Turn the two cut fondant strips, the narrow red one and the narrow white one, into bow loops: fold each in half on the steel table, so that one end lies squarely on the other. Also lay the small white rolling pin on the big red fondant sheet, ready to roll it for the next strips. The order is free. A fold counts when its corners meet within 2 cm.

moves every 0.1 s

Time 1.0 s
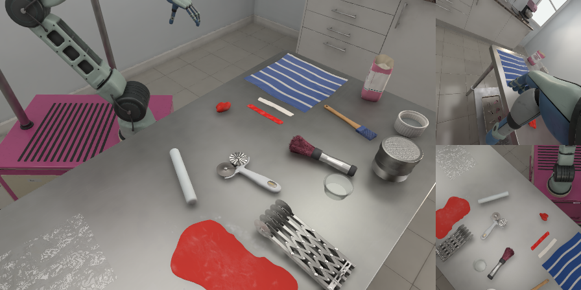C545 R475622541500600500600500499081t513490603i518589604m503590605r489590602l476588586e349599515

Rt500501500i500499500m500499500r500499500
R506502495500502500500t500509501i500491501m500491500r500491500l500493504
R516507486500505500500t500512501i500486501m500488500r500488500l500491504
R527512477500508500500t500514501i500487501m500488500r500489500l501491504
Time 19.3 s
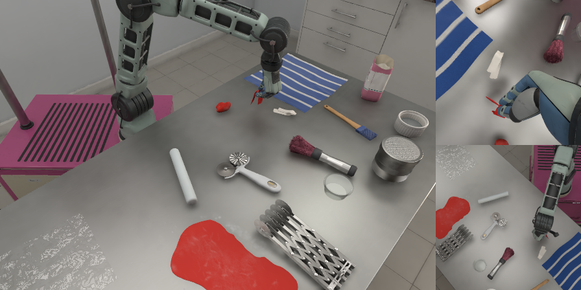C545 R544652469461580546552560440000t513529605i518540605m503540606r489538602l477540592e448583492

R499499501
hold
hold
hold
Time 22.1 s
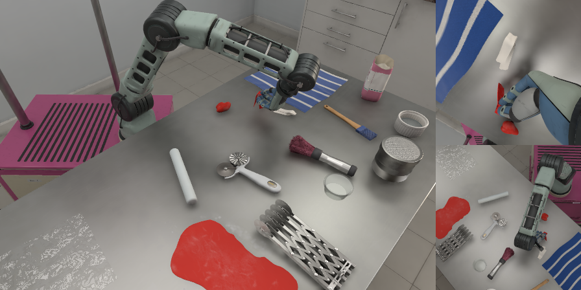C545 R545657468439534571522594474000t513529604i518540605m503539605r489538602l477540592e469597473

hold
hold
hold
hold
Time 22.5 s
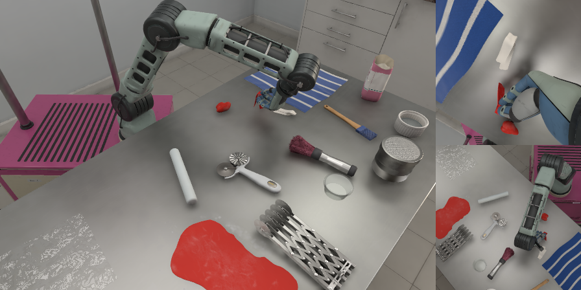C545 R545657468439534571522594474000t513529604i518540605m503539605r489538602l477540592e469597473

R491497495495500495500
R483495489489500491500
R483494485487500490500
R489498483489500490500
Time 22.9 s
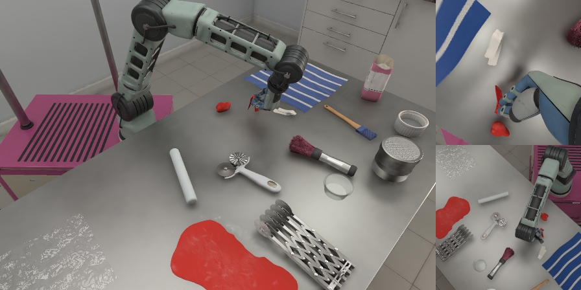C545 R540656462444551565533586461000t513529604i518540605m503539605r489538602l477540592e460591478

R502504484492500493500
R514510486
R520515488499500499500
R520517488
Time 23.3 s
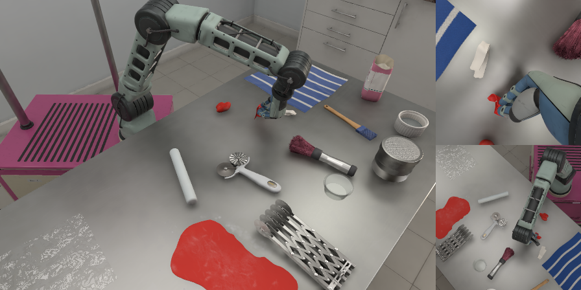C545 R546662456447557562537582457000t513529604i518540605m503539605r489538602l477540592e463593476

R516516489
R511515490
R508510493
R505506495e505506492
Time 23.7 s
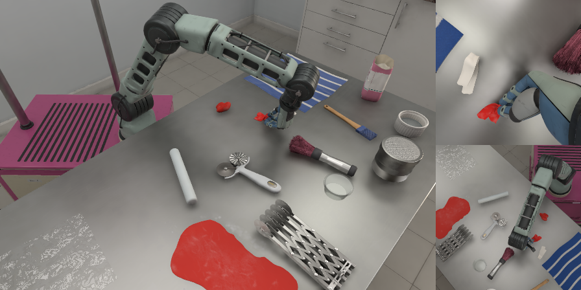C545 R552668452447557563537582457000t513529604i518540605m503539605r489538602l477540592e469598471

R502503498
hold
R499498501
hold
hold
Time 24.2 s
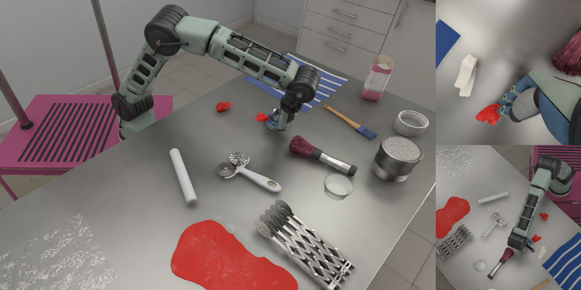C545 R552668451447557563537582457000t513529604i518540605m503539605r489538602l477540592e470599470

R499497501t500505499i499500500m500503500r500504500l499504500
R500496501t500499499i500509501m500510500r500508500l499510501
R501495500t500494500i500513501m500513500r500515500l500515500
R501495499499500500500t500493500i500514500m500514500r500511500
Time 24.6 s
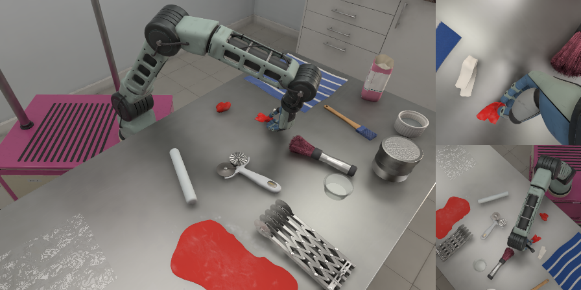C545 R552667451447557562537582457011t513526604i518550606m503549605r489549602l476551592e470599470

R502493497497500498500l501506499
R504490496495500496500t500498500r500505500l501505500
R503485495492500493500i500501500
R500482496489500491500l500502500
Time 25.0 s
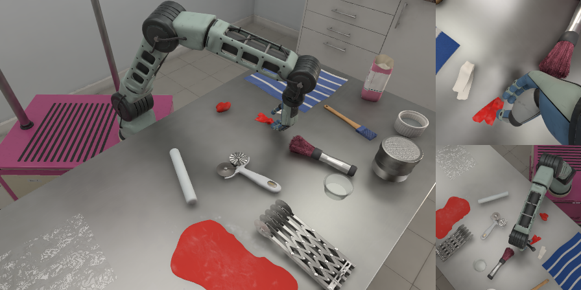C545 R554663448452567557543574449021t513523604i517556605m503556605r489556602l477558592e468597472

R496483500488500490500
R494486502489499490500
R495491502493499493500
hold
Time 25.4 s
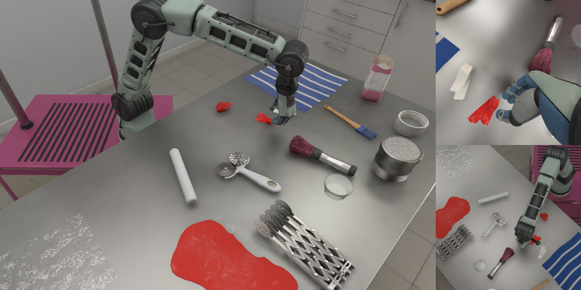C545 R553659448460579547552561441021t513523604i517556605m503556605r489556602l477558592e460591479

hold
hold
R497499504496507500500t500497500i500503500m500503500r500503500l500504500
R494500506492513499500
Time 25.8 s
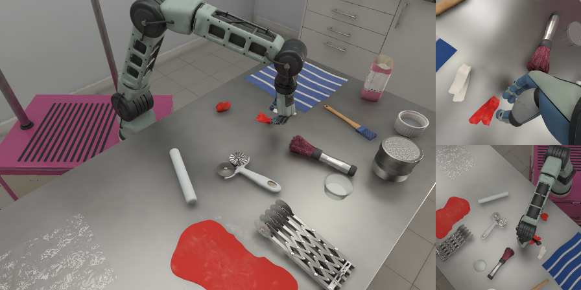C545 R553659449463581546548559435023t513522604i517557605m503558605r489558602l477560592e459590481

R493500507491515499500
R493500506491515499500
R493500507490514499500
R493500507490515499500
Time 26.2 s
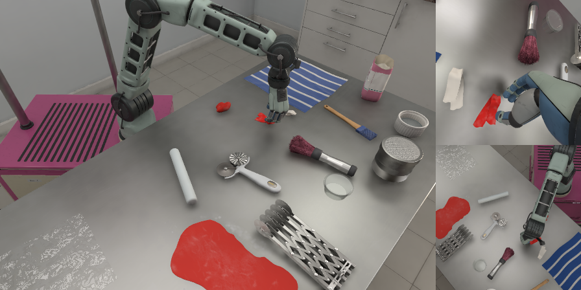C545 R550660452475588541531548418026t513520604i517559605m503559605r489559602l477561592e455587488

R493500507491515499500
R494500507491514498500
R494500508491514498500
R493500507491515499500
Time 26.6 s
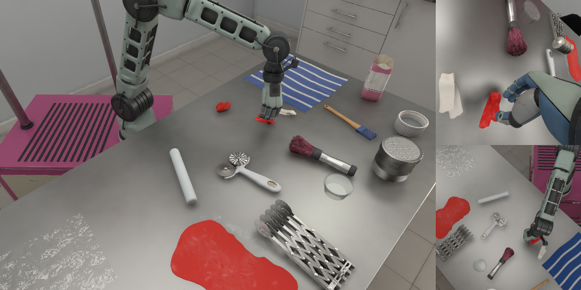C545 R548661454485593534512535407026t513520604i517559605m503559605r489559602l477561592e452584494

R494500507491515499500
R494500507491515499500
R494501507491515499500
R494501508491515499500
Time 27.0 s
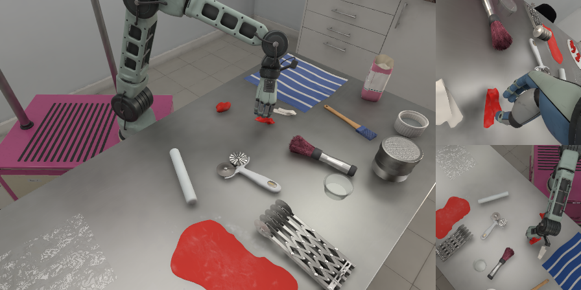C545 R546662457493597523490522403026t513520604i517559605m503559605r489559602l477561592e451583498

R494500507491514499500
R494501507490514500500
R494501508491515499500
R494501508491515499500
